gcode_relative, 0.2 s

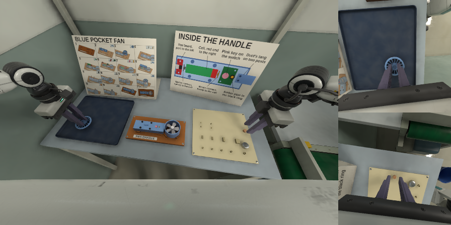R 378 -360 43, 0 0 -100, -99 14 0, 30. L 417 416 32, 0 0 -100, -100 5 0, 19. Base. Head 0 55. Camera 142 0 494, 57 0 -82, 0 -100 0

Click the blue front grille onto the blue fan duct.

T2 G91 G1 X-2.5 Y-25.7 Z15.5 A0.0 B0.0 C0.3 S10.1
